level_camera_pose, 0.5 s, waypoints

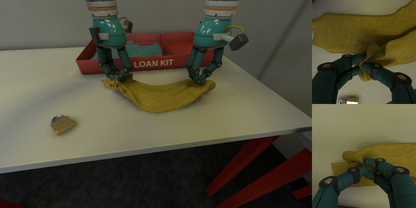R 129 188 317, 0 100 0, -92 0 -39, 0, tips 0 -2 140, 12 7 144, -12 5 144. L -107 189 326, 2 100 0, 85 -2 -53, 0, tips 0 6 141, 12 -8 144, -12 -8 144. Base. Head -8 42. Camera 1051, 0 67 74, 100 0 0
R532547329500600500408500461000t500500500i500500500m500500500 L473547332502600500585498447000t500500500i500500500m500500500 B500500500 E500500

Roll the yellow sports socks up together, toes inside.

R530548338500600500408500461000t500521486i500479489m500481490 L472548341501600500585500447000t500478486i500520490m500520490
